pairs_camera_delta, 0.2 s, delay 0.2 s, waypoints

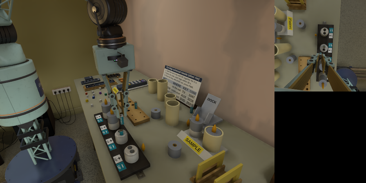R -64 71 581, 6 90 43, -94 20 -29, 13. Base. Camera 430, -6 -91 -42

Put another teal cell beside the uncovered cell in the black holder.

position x=-7 y=+15 z=-16 rotation rx=-1.3 ry=-4.0 rz=-1.9 grip=-2 | base forward=+1 left=+0 turn_left=+0.0
